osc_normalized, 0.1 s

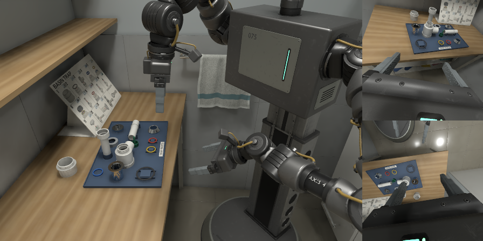R 501 -43 394, 8 -2 -100, 57 82 3, 87. L 397 6 159, 43 -75 -50, -87 -50 0, 110. Base. Camera 815 502 729, -48 -69 -54, -81 58 -2

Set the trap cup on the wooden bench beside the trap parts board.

[0.076, -0.118, -0.095, 0.018, -0.044, -0.225, -0.58, 0.000, 0.000, 0.000, 0.000, 0.000, 0.000, -1.00, 0.000, 0.000, 0.000]
